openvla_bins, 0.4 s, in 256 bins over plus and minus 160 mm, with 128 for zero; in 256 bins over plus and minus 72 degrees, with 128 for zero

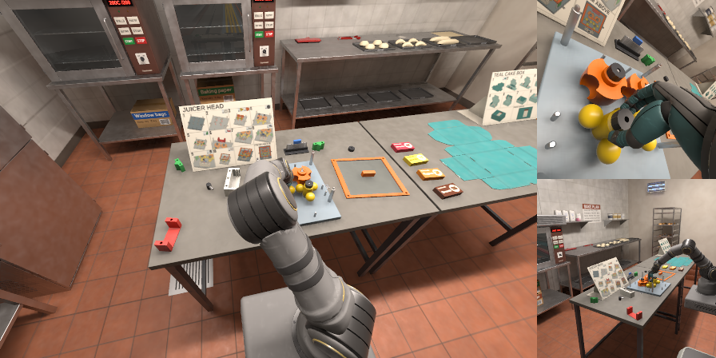R 65 34 821, 0 70 71, 47 -63 62, 36, tips 12 15 104, 18 63 106, 3 63 105. Base. Head -12 47. Camera 713, 0 -68 -73

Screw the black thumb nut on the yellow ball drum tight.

127 129 127 128 99 97 112 128 128 128 128 128 127 128 128 128 128 128 128 128 128
